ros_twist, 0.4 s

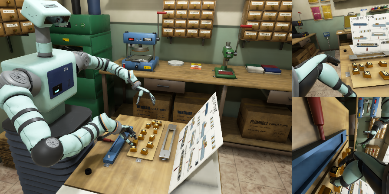R 446 4 29, 67 -1 -74, 3 100 1, 23, tips 13 15 105, 13 64 105, 6 36 62. L 434 279 106, 19 -59 -79, -95 -31 0, 81, tips 13 10 103, 18 -89 104, 3 -90 105. Base. Camera 705 -784 631, -23 89 -40, 97 25 1

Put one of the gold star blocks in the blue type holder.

right_twist: {linear: {x: 0.001, y: 0.000, z: -0.016}, angular: {x: 0.00, y: 0.00, z: 0.00}}
right_gripper: {position: 0.023}
right_thumb: {thumb_x: 0.000, thumb_y: 0.000, thumb_z: 0.000}
right_index: {index_x: 0.000, index_y: 0.000, index_z: 0.000}
right_middle: {middle_x: 0.000, middle_y: 0.000, middle_z: 0.000}
left_twist: {linear: {x: 0.000, y: 0.000, z: 0.000}, angular: {x: 0.00, y: 0.00, z: 0.00}}
left_gripper: {position: 0.081}
left_thumb: {thumb_x: 0.000, thumb_y: 0.000, thumb_z: 0.000}
left_index: {index_x: 0.000, index_y: 0.000, index_z: 0.000}
left_middle: {middle_x: 0.000, middle_y: 0.000, middle_z: 0.000}
cmd_vel: {linear: {x: 0.000, y: 0.000}, angular: {z: 0.000}}
